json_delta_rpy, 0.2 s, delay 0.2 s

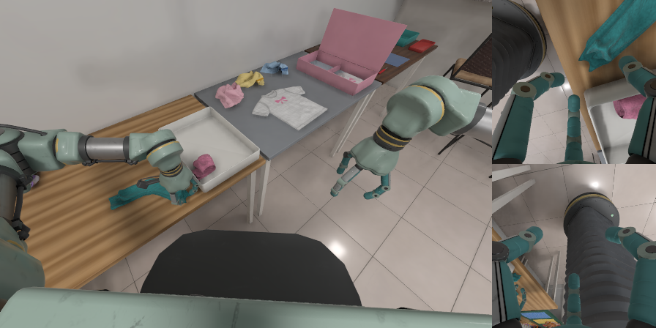R 377 -259 1000, -10 14 -98, -99 -6 10, 89, tips 0 -53 147, 46 26 146, -46 26 147. L 399 230 870, 4 6 -100, 58 81 7, 61, tips 0 70 147, 20 -12 149, -20 -12 149. Base. Head 3 52. Camera 101 3 1425, 62 3 -79, 5 -100 0

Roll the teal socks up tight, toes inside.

{"left": {"position": {"x": -0.1, "y": 1.3, "z": -10.1}, "rotation": {"roll": -0.4, "pitch": 0.3, "yaw": 0.0}, "grip": 0.34, "index": {"index_x": -3.3, "index_y": 2.2, "index_z": -1.5}, "middle": {"middle_x": 4.0, "middle_y": 1.6, "middle_z": -1.5}}}
